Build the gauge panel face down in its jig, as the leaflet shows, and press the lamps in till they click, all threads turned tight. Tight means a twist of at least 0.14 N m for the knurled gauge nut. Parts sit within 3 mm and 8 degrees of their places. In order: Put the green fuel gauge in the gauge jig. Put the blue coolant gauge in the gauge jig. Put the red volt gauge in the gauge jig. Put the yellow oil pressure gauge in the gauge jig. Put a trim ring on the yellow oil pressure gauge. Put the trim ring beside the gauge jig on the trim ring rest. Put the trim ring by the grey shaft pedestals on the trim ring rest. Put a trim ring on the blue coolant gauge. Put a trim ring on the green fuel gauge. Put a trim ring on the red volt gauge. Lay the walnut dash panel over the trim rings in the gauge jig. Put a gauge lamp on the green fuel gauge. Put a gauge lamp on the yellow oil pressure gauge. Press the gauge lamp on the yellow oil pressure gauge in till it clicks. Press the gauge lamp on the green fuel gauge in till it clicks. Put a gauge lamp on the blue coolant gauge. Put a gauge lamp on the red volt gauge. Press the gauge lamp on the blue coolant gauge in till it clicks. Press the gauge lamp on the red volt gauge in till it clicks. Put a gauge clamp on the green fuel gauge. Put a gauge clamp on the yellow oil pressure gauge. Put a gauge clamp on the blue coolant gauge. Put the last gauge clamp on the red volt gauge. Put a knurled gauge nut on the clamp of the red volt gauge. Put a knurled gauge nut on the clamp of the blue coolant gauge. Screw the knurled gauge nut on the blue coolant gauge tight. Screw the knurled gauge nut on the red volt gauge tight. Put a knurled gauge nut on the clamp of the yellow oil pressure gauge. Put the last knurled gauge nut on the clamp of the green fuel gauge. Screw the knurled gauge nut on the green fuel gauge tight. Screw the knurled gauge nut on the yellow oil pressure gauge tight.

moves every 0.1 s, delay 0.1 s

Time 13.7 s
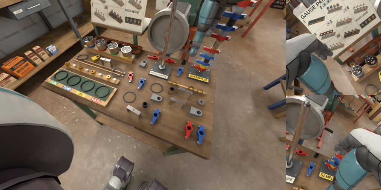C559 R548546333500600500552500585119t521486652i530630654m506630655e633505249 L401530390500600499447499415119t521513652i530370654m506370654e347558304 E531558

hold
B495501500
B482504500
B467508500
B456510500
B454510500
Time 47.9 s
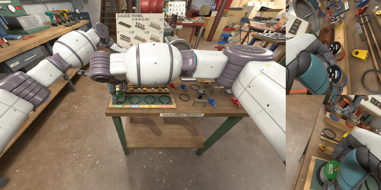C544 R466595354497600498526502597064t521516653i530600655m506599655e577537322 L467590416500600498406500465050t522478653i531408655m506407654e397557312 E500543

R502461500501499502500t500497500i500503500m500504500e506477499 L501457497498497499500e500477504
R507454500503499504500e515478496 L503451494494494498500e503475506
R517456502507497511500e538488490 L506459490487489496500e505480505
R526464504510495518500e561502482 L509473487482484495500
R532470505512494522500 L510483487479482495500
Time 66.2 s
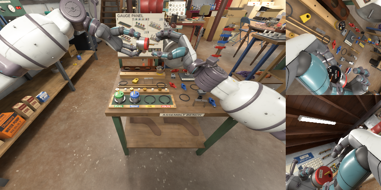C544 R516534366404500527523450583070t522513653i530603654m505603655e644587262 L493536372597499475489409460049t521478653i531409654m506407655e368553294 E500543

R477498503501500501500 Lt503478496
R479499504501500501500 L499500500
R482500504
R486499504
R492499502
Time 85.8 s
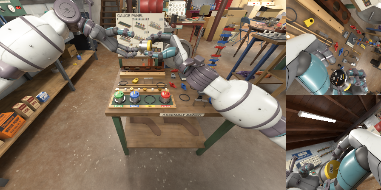C544 R507536366405508529522450584043t521520653i529584654m505583654e641586267 L486537373596502472489411457069t522486653i530398655m505398655e366555291 E500543

R501513493488506480500 L489513507515513508500
R501511494488506479500 L493513506516513509500
R501511493487506478500 L494514506518514510500
R500512492486507477500 L492515506519515510500
R498514492486507476500t501523496e490460524 L492515506519516510500e506493506
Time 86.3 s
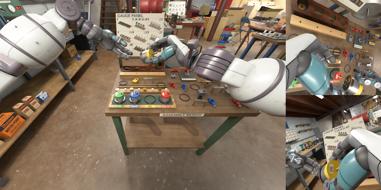C544 R508544362418547534517463591043t521520653i529584654m505583654e649557272 L479545375585526455489425435069t522486653i530398655m505397655e369554295 E500543

R497514493486507476500e483463529 L492515505519516510500
R498514494486507476500e478466532 L493515505519516511500
R498514494485507476500 L493516505519515511500
R497514494485507476500 L493515504519515510500
R496514495486507476500 L492515504519516510500
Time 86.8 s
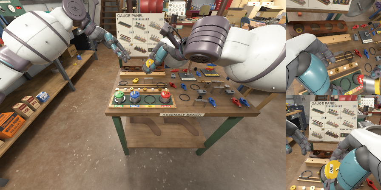C544 R509553358450583525517480597043t521520653i529584654m505583654e641540286 L474555378563558447479447418069t522486653i530398655m505397655e372551298 E500543

R495515495486507476500e459472536 L492516503520516510500
R496520495487507477500e458477533 L493515503520515510500
R496529496488507479500e461486529 L493516503519515510500
R497539497490505484500e468499522 L493516503519516510500
R497543500494503490500e480510514 L493517502519516510500
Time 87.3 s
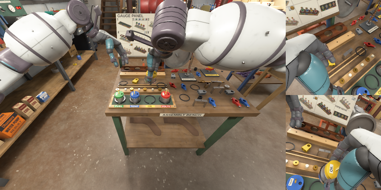C544 R509565354490599507524496597043t521520653i529584654m505583654e622529303 L469564380536584459461473412069t522486653i530398655m505397655e372552297 E500543

R499545501497502495500e490518507 L494517502519515510500
R499545500499501498500e496522503 L494517501519515510500
R500538500e500520500 L493516501519515510500
R499529500e499516500 L493516501517514509500
R499517500 L494512501514511507500
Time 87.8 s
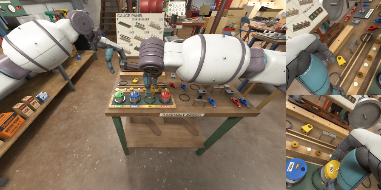C544 R509588353500600500527500596043t521520653i529584654m505583654e616537307 L464574382510598484440493420069t522486653i530398655m505397655e367553293 E500543

L496509500510508505500
R500501500 L497505500505505503500
Rt500523496 L500502500502502501500
hold
hold
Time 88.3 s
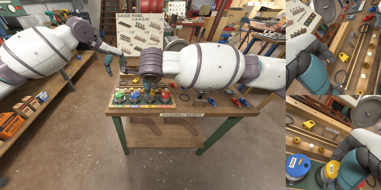C544 R509592354500600501527499596043t521520653i529584654m505583654e616539306 L462578383501600499430500428069t522486653i530398655m505397655e365555290 E500543

hold
R500499500 Li499499500m500501499
Lt499507501i497492501m501514495
Lt500516501i495482501m501536476
Lt500523499i493479498m502542454
Lt500520497i494483496m503530452
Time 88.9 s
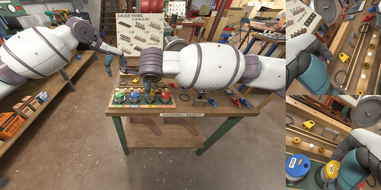C544 R509592354500600501527499596043t521520653i529584654m505583654e616539306 L462578383501600499430500428074t521498654i526382656m506426638e365555290 E500543

Li497491497
Lt500505499
Lm500501493
Lm500500494
hold
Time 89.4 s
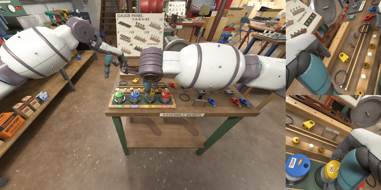C544 R509592354500600501527499596043t521520653i529584654m505583654e616539306 L462578383501600499430500428086t521514652i522371653m509446597e365555290 E500543

hold
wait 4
R500503500499499500500 Lt500492502i499510502
R501507500498499500500 Lt500489502i499513502
R501508501498499501500 Lt500487501i500514501
R501507501 Lt500489500i500511500
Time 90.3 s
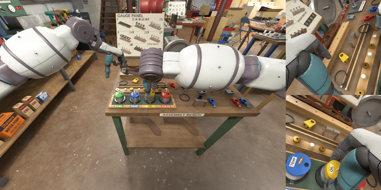C544 R509593354500600499526501597043t521520653i529584654m505583654e617540306 L462578383501600499430500428074t521507653i521380655m509446593e365555290 E500543

R501506500499500500500 Lt500491500i500510500
R500506499 Lt500491500i500505500
Lt500491500i500505500
R500501500 Lt500501500i500502500
Lt500495500i501510500m500500498
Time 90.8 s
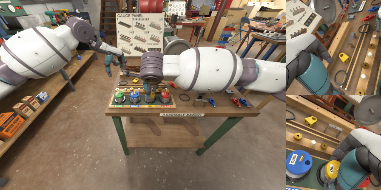C544 R509596354499600498526502597043t521520653i529584654m505583654e617542306 L462578383501600499430500428050t521490654i521394655m509446593e365555290 E500543

Lt500500499i500502500m500499500
Lt500497500m500500501
Rt500517497i500489497m501494498 Lt500498500
Rt500506499i500496499m500498499 Lt500498500
Rt500499500i500501500m500501500
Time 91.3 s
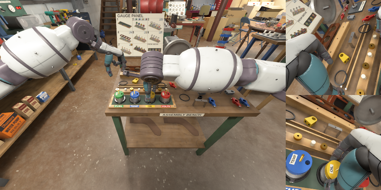C544 R509596354499600498526502597044t521519653i530584654m506584654e617542306 L462578383501600499430500428047t522488653i521397655m509446593e365555290 E500543

hold
Ri500501500m500501500
Rt500499500i500501500m500501500
Rt500498500i500503500m500503500
Rt500495500i500509500m500509500
Rt501493500i500513500m500514500
Rt501496500
Rt501500500
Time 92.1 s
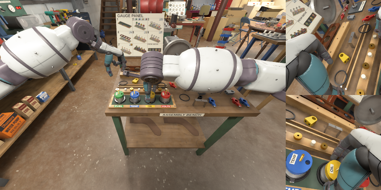C544 R509597354499600498526502597065t521512653i530597655m505597655e617542306 L462578383501600499430500428046t522487653i521397655m509446593e365555290 E500543

Rt500503500
Rt500504500m501500500
hold
Rt500502500
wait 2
Rt500500501i500502500m500499500
Rt500493501i498509501m500486494
Rt500483501i495519501m501465475
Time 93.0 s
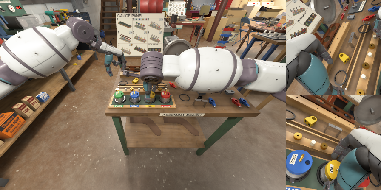C544 R509596354499600498526502597065t521514654i529603655m506596653e617542306 L462578383501600499430500428046t522487653i521397655m509446593e365555290 E500543

Rt500476499i493521500m502459452
Rt500478498i494519497m502472449
Rm501487470
Rm501497490
Rm500499496
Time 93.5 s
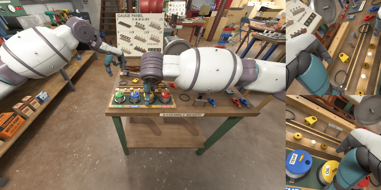C544 R509596354499600498526502597085t522487652i522629653m508554598e617542306 L462578383501600499430500428046t522487653i521397655m509446593e365555290 E500543

Rm500499495
Rm500501494
Rm500501498
R501498500t500507502i500498501 L502500500
R504490500t500510502i500495502m500500501 L512500501
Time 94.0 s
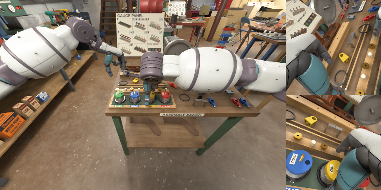C544 R509596354499600498526502597085t521487652i522629653m508555592e617542306 L462578383501600499430500428046t522487653i521397655m509446593e365555290 E500543

R512483500500499500500t500513501i500492501e512489493 L525500501
R528487500501497500500t500512500i500490501e527490482 L540500502e522498520
R543495499501496500500t500510500i500491500e540495470 L549500503500499501500e528497524
R551499499501496501500t500509500i500493499e546498463 L554499504e533498526
R553500499500495501500t500509499i500493499e546498459 L555498504e536498526
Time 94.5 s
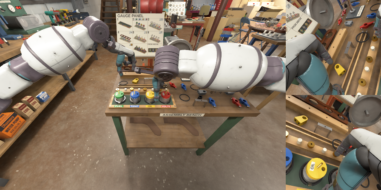C544 R525592354500600499521501598057t521506653i522613655m508554593e632539295 L482578384501600499431499428046t522487653i521397655m509446593e377555301 E500543

R552500499500495500500t500510493i499492499e545499456 L553500503500499500500
R548500499501496500500t502511486i500491496e538499458 L553499503
R534500499501497500500t502509483i501490490 L554500503501499500500
R520500499500498500500t502506487i502490486 L554501504501499500500
R513500500t501506493i503491485 L552502504
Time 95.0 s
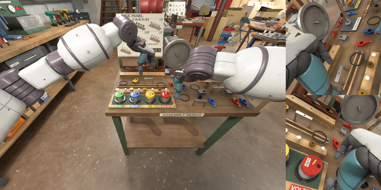C544 R546592353499600500514500599033t524523636i523596645m508554593e648538277 L510578386500600499432499427046t522487653i521397655m509446593e398554313 E500543

R512500501500499500500t500508498i502492491 L549504504e539498516
R512500500t500510499i502491496 L541511502501499499500e531501511
R513500499500499500500i501491499 L530518501
R513500499i501490500 L517526501
R512501500500499500500t500503500i500495500 L509529501500500500500
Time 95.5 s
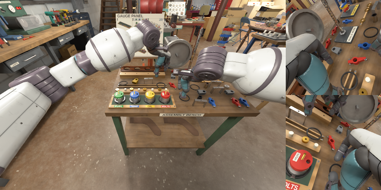C544 R552592353500600500512500599014t524534633i526582635m508554593e652538271 L529586388501600499433500426046t522487653i521397655m509446593e413557318 E500543

R511502500500499500500t500506500i501495500 L503531501
R510503500t500497499i500498499 L501530500
R509503500501499500500t500501498i501493497m500500497 L500526500
R509504500t500499500i500499500m500500501 L500520500e497509497
R509504500500499500500t500503501m500500501 L500511500e498503499
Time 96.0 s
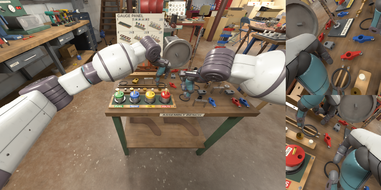C544 R558593353500600501511499599008t524536632i527575634m508554591e656539266 L531599388500600499433499426046t522487653i521397655m509446593e413564317 E500543

R509504500t500503501
R509503500500499500500t500503499i500497499m500500499
R509504500t501507497i502492497m500499496
R506505500t500501500i500499500m500500501
R503507500i500503501m500500502
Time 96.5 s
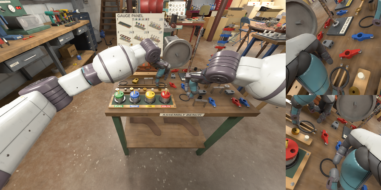C544 R562595353500600501509499600001t525542632i528572633m508554591e658540262 L531600387500600499433499426046t522487653i521397655m509446593e413564317 E500543

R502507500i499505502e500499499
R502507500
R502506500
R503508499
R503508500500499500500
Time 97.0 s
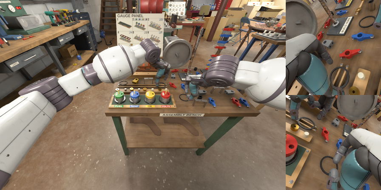C544 R563598353500600500509500600005t524540633i527577635m508554593e658540262 L531600387501600499433499426046t522487653i521397655m509446593e413564317 E500543

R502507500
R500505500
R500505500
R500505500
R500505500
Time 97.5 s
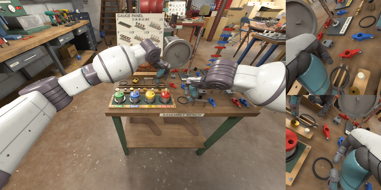C544 R564602353500600500508500600005t524540633i527577635m508554593e659541261 L531600387500600499433499426046t522487653i521397655m509446593e413564317 E500543

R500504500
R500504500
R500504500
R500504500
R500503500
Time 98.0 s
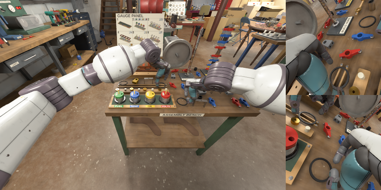C544 R564604353500600500509500600005t524540633i527577635m508554593e659542261 L531600387500600499433499426046t522487653i521397655m509446593e413564317 E500543

hold
hold
R499499498
R494499490500495500500
R489499482501490499500
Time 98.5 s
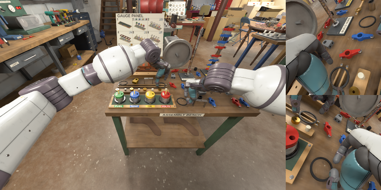C544 R563604352500600500508500600005t524540633i527577635m508554593e659542261 L531600387500600499433499426046t522487653i521397655m509446593e413564316 E500543

R488499480501488499500
R490500483500490500500e504497492
R495500491500494501500e503496494
R498500497
hold
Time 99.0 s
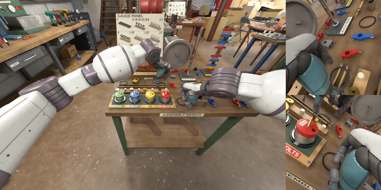C544 R559604345500600502492498600005t524540633i527577635m508554593e661541257 L531600387500600499433499426046t522487653i521397655m509446593e413564317 E500543

R500500500499500500500
hold
hold
R501503501500496500500 L500505500500502500500
R502505502500491500500 L500511500500504499500
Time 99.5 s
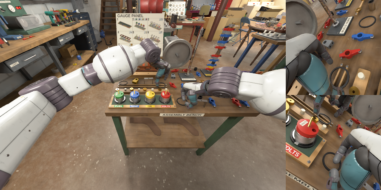C544 R559604345500600501490499599005t524540633i527577635m508554593e661541256 L531601387501600499432500426046t522487653i521397655m509446593e413564317 E500543

R503506502500489500500 L500513500500504499500
R503506501500489500500 L500510500
R503508501500492500500
R502509500
R500506500
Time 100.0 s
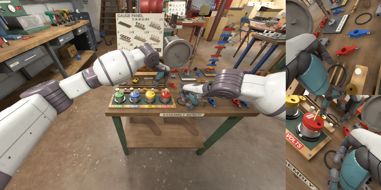C544 R560608345500600501475499597005t524540633i527577635m508554593e662542253 L531605387501600499430500429046t522487653i521397655m509446593e413567316 E500543

hold
hold
R500500500
L500501500
L500502500
L500504500
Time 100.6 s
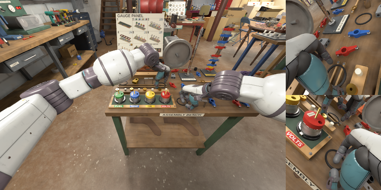C544 R560609345500600501475499597005t524540633i527577635m508554593e662542253 L531605387501600499430500429046t522487653i521397655m509446593e413567316 E500543

L500505500
L500505500
L500505500
L500505500
L500500500
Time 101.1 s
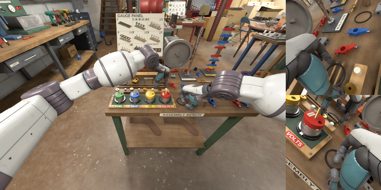C544 R560609346500600501475499597005t524540633i527577635m508554593e662542254 L531607387501600499430500429046t521487653i521397655m509446593e413568316 E500543

hold
hold
hold
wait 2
R500501500
R500503500
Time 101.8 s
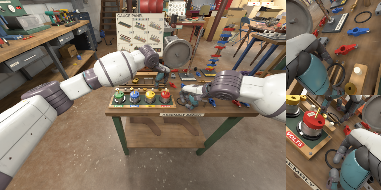C544 R560609345500600501475499597005t524540633i527577635m508554593e662542253 L531607387501600499430500429046t521487653i521397655m509446593e413568315 E500543

R500504500
R500505500
R500500500
hold
hold
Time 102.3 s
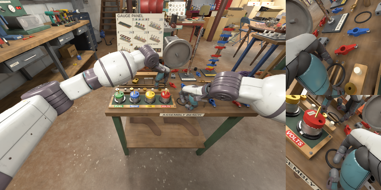C544 R560609346500600501475499597005t524540633i527577635m508554593e662543253 L531607387501600499430500429046t521487653i521397655m509446593e413568315 E500543

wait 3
R500501500t500501500 L500501500
Rt500503500i500498500 Lt500498500i500502500
Rt500506500i500495500 Lt500495500i500505500
Li500505500
Ri501495500 Lt500495500i500505500
Rt500503500i501496500 Lt500496500i500505500
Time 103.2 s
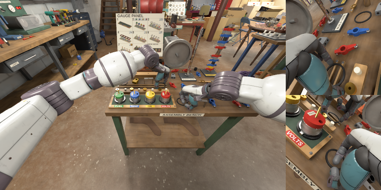C544 R560610346500600501475499597000t524545633i527572635m508554593e662543253 L531607387501600499430500429041t521484653i521401655m509446593e413568315 E500543

R500501500i501496500 Lt500496500i500505500
Rt500503500i500496500 Lt500498500i500502500m500500499
Rt500504500i500496501 Lt500494500i501505500m500500497
Rt500504500 L500500500t500491499i501507499m500501496
Rt500501499i500499500m500500499 L500490500m500500496
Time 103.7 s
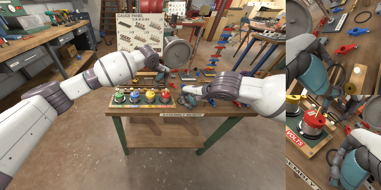C544 R560609346500600501475499597000t524548634i528567636m508554593e662543253 L531607387501600499430500429039t521484653i521404655m509446591e413568315 E500543

Rt501503497i501498498m500500497 L500478501t501490499i501509499m500500496
Rt501504496i501497497m500499496 L499462500m500500496
R500500500t501504497m500500496 L498455496m500500496
R500490500t500505498i500496498m500500496 L491455486m500500496e489476502
R499478501500499500500m500500496 L484463475
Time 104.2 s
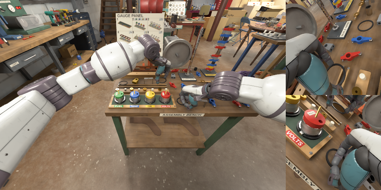C544 R560610345500600501475499597000t524548633i528567635m508554589e662543253 L530593387502600499430500429037t521482653i521404654m509446585e413562317 E500543

R495467507500496500500m500500496 L478477464m500500496
R491463515500493500500 L474491457
R484471528500487500500i501495498m500500496 L473500455
R479483538500481499500e483493533 L473502456m500498498e464502483
R475494543499478499500m500500496e478496539 L475505459e467501483
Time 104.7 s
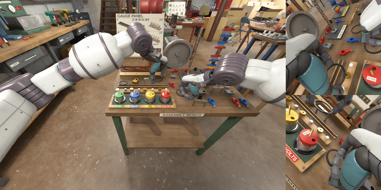C544 R557595352500600501465499594000t524548633i528567635m509554583e660539258 L519582369502600500430501429037t521482653i521404654m509446580e397559312 E500543

R475497545500478500500e476499540 L478507464e472503483
R475499545500478501500m500501498e473502540 L485514474e480508486
R476501544501478501500e471504539 L492521484
R478504540501480500500 L497523493
R481508534501483500500 L499519499
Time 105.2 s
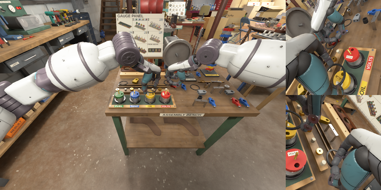C544 R542593377500600500428500569000t524548633i528567635m509555579e644539283 L510589352501600499430500429038t521482653i521404654m509444579e384563303 E500543

R487514523500489500500 L500511499
R493519513500494500500
R497519505501497500500
R500517501
R500510500e501501499
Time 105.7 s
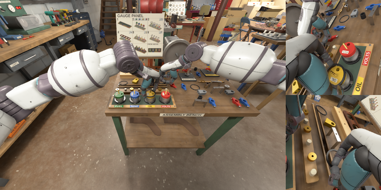C544 R537601385500600500418500557000t524548633i528567635m509555579e637545289 L509593351501600499430500429038t521482653i521404654m509444579e383565303 E500543

hold
R500500500
hold
hold
hold
R500504498 L501503501
